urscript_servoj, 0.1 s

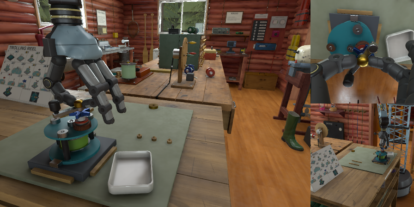R joints 17 74 29 79 -49 39 -144, 820 18 1060, 1 0 -100, -100 5 -1, 19, tips 0 -22 158, 30 94 177, 0 21 161, -30 94 177. Torso joints 936. Camera 551 377 1223, 21 -91 -35, -97 -23 1
servoj([0.2936, 1.2952, 0.5088, 1.3822, -0.8470, 0.6814, -2.5188])
rq_move(223)
set_thumb([0.000, -0.022, 0.158])
set_index([0.030, 0.094, 0.177])
set_middle([0.000, 0.021, 0.161])
set_ring([-0.030, 0.094, 0.177])
set_torso([0.936])

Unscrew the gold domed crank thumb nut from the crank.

servoj([0.2949, 1.2964, 0.5099, 1.3826, -0.8481, 0.6828, -2.5258])
rq_move(224)
set_thumb([0.000, -0.022, 0.157])
set_middle([0.000, 0.020, 0.159])
